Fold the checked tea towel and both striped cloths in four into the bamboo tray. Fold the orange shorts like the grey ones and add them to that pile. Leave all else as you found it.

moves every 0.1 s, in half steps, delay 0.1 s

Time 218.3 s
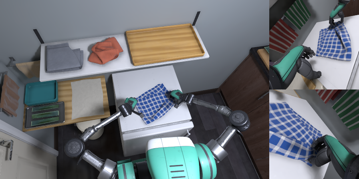C562 R587829405499600503444497583037t515521625i521573625m504572625r488572622l472574610e652738331 L508800373500600500463500407065t515493624i521414625m504413625r488413622l472411609e432751297

hold
hold
R500490500498498501500
R499482503497496499500
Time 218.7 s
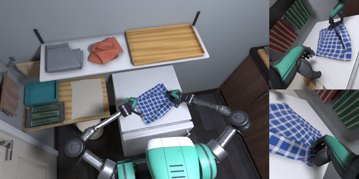C562 R587828405499600503444497583036t515521624i521572625m504572625r488572622l472574610e652738331 L508800373500600500463500407065t515493624i521414625m504413625r488413622l472411609e432751297

R495472504497494499500
R494466505497494499500
R492460506497492499500
R486454507496492497500
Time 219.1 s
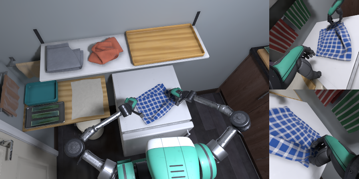C562 R586822406499600501441499580036t515522624i521572625m504572625r488572622l472574610e653737330 L508800373500600500463500407065t515493624i521414625m504413625r488413622l472411609e432751297

R480456505497490499500
R475458503500490500500
R470464501500492500500
R462466499500492500500
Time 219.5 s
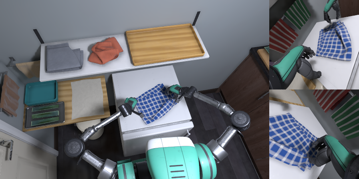C562 R581812407500600500435500576036t515522624i521572625m504572625r488572622l472574610e651735331 L508800373500600500463500407065t515493624i521414625m504413625r488413622l472411609e432751297

R461472497500494500500
R464480495500494500500
R471484496
R479490497500498500500
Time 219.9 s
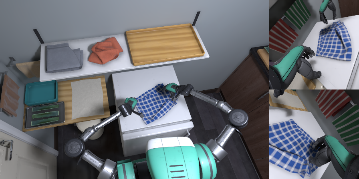C562 R573808406500600500431500573036t515522624i521572625m504572625r488572622l472574610e648733333 L508800373500600500463500407065t515493624i521414625m504413625r488413622l472411609e432751297

R488494499500498500500 L502498499
hold
hold
hold
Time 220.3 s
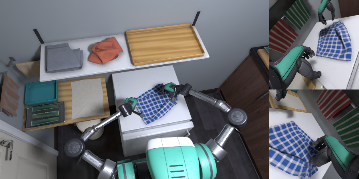C562 R572807406500600500431500572036t515522624i521572625m504572625r488572622l472574610e647732333 L508800373500600500463500407065t515493624i521414625m504413625r488413622l472411609e432751297

B500497500
B500487500
B501473500
B502460500
B502451500
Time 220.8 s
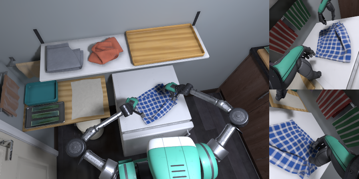C562 R575807407501600500431501572036t515522624i521572625m504572625r488572622l472574610e652732334 L511800374501600501463501407065t515493624i521414625m504413625r488413622l472411609e437751298

B501447500
B501447500
B502451500
B502459500
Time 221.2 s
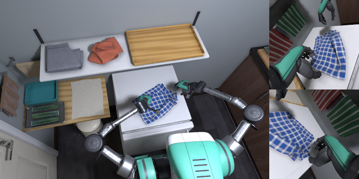C562 R599807412500600500431500572036t515522624i521572625m504572625r488572622l472574610e673732339 L535800379500600500463500407065t515493624i521414625m504413625r488413622l472411609e458751303

B501471500
B500484500
hold
hold
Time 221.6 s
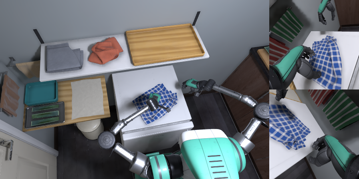C562 R612807415499600500431500572036t515522624i521572625m504572625r488572622l472574610e686732342 L548800382499600500463500407065t515493624i521414625m504413625r488413622l472411609e471751306

hold
hold
hold
hold
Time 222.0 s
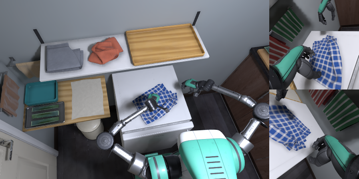C562 R610807415500600500431500572036t515522624i521572625m504572625r488572622l472574610e685732342 L546800382500600501463501407065t515493624i521414625m504413625r488413622l472411609e471751305

hold
hold
hold
L500500500
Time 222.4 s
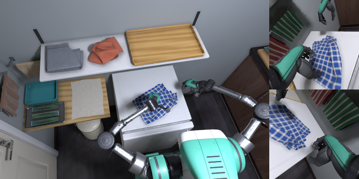C562 R611807415500600500431500572036t515522624i521572625m504572625r488572622l472574610e686732342 L547800382500600500463500407065t515493624i521414625m504413625r488413622l472411609e471751306

R500500500t500503500i500497500m500497500r500496500l500498500 L501500502t500496500i500503500m500503500r500503500l500503500
R496502502500498500500t500509500i500491500m500491500r500491500l500492500 L500502509t500490500i500509500m500509500r500508500l500508500
R493506503500496500500t500512500i500488500m500488500r500488500l500489500 L501504520500502500500t500487500i500512500m500512500r500511500l500511500
R489510505500492500500t500512500i500489500m500488500r500489500l501488500 L501508530t500488500i500512500m500512500r500512500l500511500
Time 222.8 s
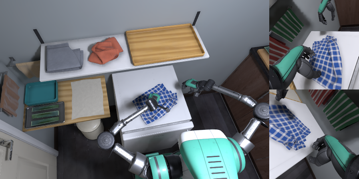C562 R611807415500600500431500572029t515525624i521569625m504569625r488569622l472572610e685732342 L547800382500600500463500407058t515490624i521417626m504417625r488416622l473415610e471751306

R486514507500490500500t501506498i500497499m500499499r500495500l501494499 L502512541500504500500t500490500i500512500m500512500r500512500l500511500
R482518509500488500500t502519493i499489496m500495498r500497500l500496499 L502516550500506500500t500491500i500513500m500512500r500513500l500511500
R478522510500486500500t500501500i500499500m501500500 L500520555500506500500t500491500i500513500m500512500r500513500l500511500
R478522510501486502500t501510497i500493498m500495499l500499500 L501524557500504500500t500490500i500506500r500506499l500510500
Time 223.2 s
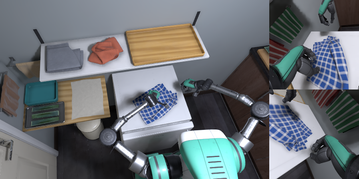C562 R608810416500600500426501567006t516539622i521558624m504560624r487559622l473561609e683735345 L547802391500600500460500408028t515476624i521433626m504432625r488432622l472430610e474753311

R480524510501486502500t501508497i500495498 L501528557500504500500t500490500i500506500m500505500r500506499l500506500e525506533
R482524509500486500500t499495502i500502501m500499501 L499528554502506499500t500497499i500504499m500502499l500504500
R483524506500486500500t499495502i500503501m500502501 L500528551502506499500t501485494i499512496m500506498r500503500
R485526505500486500500i500501501 L499532549500506500500t500498499i500502499m500501499
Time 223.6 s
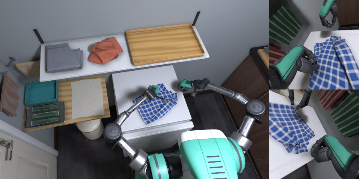C562 R603815419500600499419500559000t516544621i521555624m504556624r488558622l472560609e680740350 L547808403500600500457500410009t515465624i521442626m504441625r488441621l472439610e480754318

R485526505500488500500t501500500m500499500 L499534549t501489497i500505498m500503499
R487526504500492500500t500497502i500500501m500500501 L498534547502504499500t501492498i500503499
R487528502501494502500t500497501 L497536544503506501500t502481492i499509496m500504498
R487528502 L495538540t500505502i500498501m500498501
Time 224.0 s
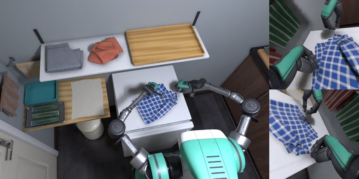C562 R600821420500600499415501552003t515539624i521556625m504557625r488558622l473560609e677744353 L547815413500600499453499411000t516457622i521447624m504444624r488442621l472440610e485759324

R488530503500496500500 L497540539t500506502
R490530503 L497544539t500509503i501497501m500497502
R491530500500498500500 L498546537
R492526502503498501500 L496544529e526518516
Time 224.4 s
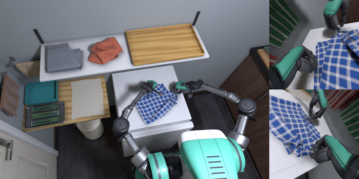C562 R598827420500600499413501549006t515536624i521557626m504558626r488558622l473560609e675748355 L546824422500600500452500412002t515461623i521445625m504443625r488442621l472440610e491765329

R494522501 L497536521
R496516500500498500500 L496528515
R498512496 L499520512
R499504498
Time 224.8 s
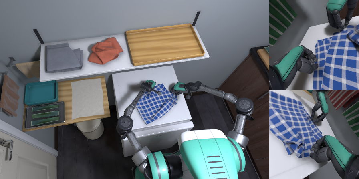C562 R597832420500600500412500548006t515536624i521557626m504558626r488558622l473560609e673751357 L546832427500600500452500412006t515464624i521443625m504442625r488442621l472440610e496768332

hold
hold
hold
R500500500
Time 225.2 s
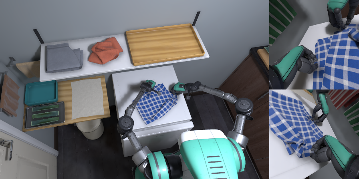C562 R596833420500600500412500548006t515536624i521557626m504558626r488558622l473560609e673751357 L545833427500600500452500412006t515464624i521443625m504442625r488442621l472440610e497769333

L500502500
R500502500 L500504500
R500502500
R500504500 L500502500
L500504500
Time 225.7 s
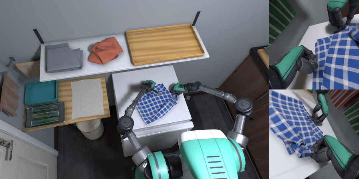C562 R596834420500600500412500548006t515536624i521557626m504558626r488558622l473560609e673751357 L545834428500600500452500412006t515464624i521443625m504442625r488442621l472440610e497770333

R499504498
L499504498
R500504500 L499506498
Ri500501500 Lt500500501i499499501
R500504500
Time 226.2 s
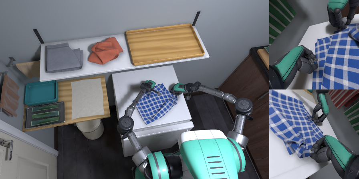C562 R596834420500600500412500548006t515536624i521557626m504557625r488558622l473560609e673751357 L545834428500600501452500412006t515464624i521443625m504443625r488442621l472440610e497770333

L500504500
Ri501501500
Lt501500500
Li500498500
hold
Ri500501500
R501504502 Li501498500
R497504508t500500501m500500499
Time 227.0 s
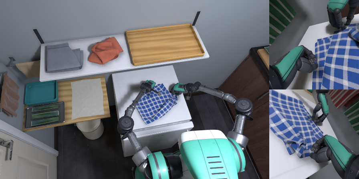C562 R596834420500600500412500548006t515536624i522557625m504557625r488558622l473560609e673752357 L545834427500600500452500412006t515463625i520443625m504443625r488442621l472440610e497770333

R494504514
R492504520 Li500499501
R492504520m500500501 Lt501501500
R491504518
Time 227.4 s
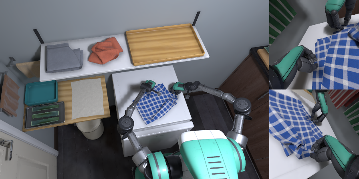C562 R595834423500600500412500548006t515536625i521558625m504557624r488558622l473560609e670752358 L545834427500600500452500412006t515463625i521442625m504443625r488442621l472440610e497770333

R491504518 L500506500
R493504517t500500499i500499500
hold
hold
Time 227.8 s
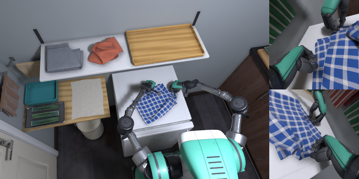C562 R593834426500600500412500548006t515536625i521558625m504557626r488558622l473560609e666751360 L545834428500600501452500412006t515464624i521443625m504443625r488442621l472440610e497770333

hold
hold
R499502503502502504500i499500500m500501500
R499502507505504506500 L500504500
R500502509507508510500
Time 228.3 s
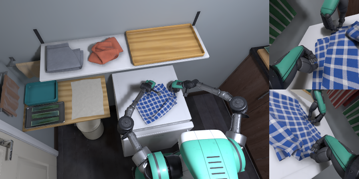C562 R593834427498600501413498549006t515536624i521557625m504557625r488558622l473560609e666752360 L545834428500600501452500412006t515464624i521443625m504443625r488442621l472440610e497770333

R500504509508510512500t499500500
R498504510508510512500
R495504509508510512500
R496504511508510512500 L500506500
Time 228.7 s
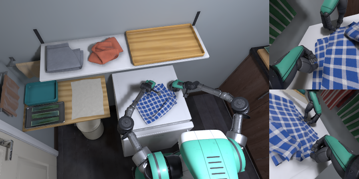C562 R592834429491599507417489554006t515536624i521557625m504558625r488558622l473560609e668752359 L545834427500600501452500412006t515464624i521443626m504443625r488442621l472440610e497770333

R496504511508510512500
R496504511508508512500
R494502512508508512500
R495502513507510510500t499499501
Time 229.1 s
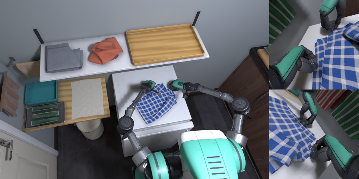C562 R591834431483598513422479558006t515537624i521557625m504558625r488558622l473560609e669752358 L545834427500600501452500412006t515464624i521443625m504443625r488442621l472440610e497770333

R494502514507510510500
R493502512507512510500
R493504512507512510500 L500504500t501501499i500498500
R491502513508512507500
